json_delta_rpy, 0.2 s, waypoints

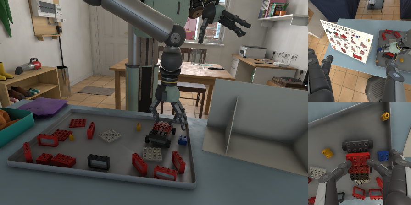R 486 -241 77, 0 -2 -100, 77 63 -1, 36, tips 0 -29 145, 23 80 144, 0 24 146, -23 79 144. L 496 -16 393, 62 -17 -77, -50 -84 -22, 126, tips 0 76 145, 23 -103 129, 0 -74 147, -23 -103 129. Base. Camera 984 -638 410, -76 52 -38, 54 84 6

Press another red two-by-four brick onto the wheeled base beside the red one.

{"right": {"position": {"x": -0.9, "y": -0.1, "z": -1.0}, "rotation": {"roll": 0.1, "pitch": -0.1, "yaw": 0.0}, "grip": 0.16, "thumb": {"thumb_x": 0.0, "thumb_y": 10.6, "thumb_z": -2.5}, "index": {"index_x": 0.0, "index_y": -0.9, "index_z": 0.5}, "middle": {"middle_x": 0.0, "middle_y": -13.9, "middle_z": -4.5}, "ring": {"ring_x": 0.0, "ring_y": -0.2, "ring_z": 0.1}}, "left": {"position": {"x": 0.4, "y": 0.1, "z": -0.1}, "thumb": {"thumb_x": 0.0, "thumb_y": 0.2, "thumb_z": -0.1}, "index": {"index_x": 0.0, "index_y": 0.5, "index_z": -0.4}, "ring": {"ring_x": 0.0, "ring_y": 0.6, "ring_z": -0.4}}, "base": {"forward": -0.1, "left": 0.1, "turn_left": 0.0}}
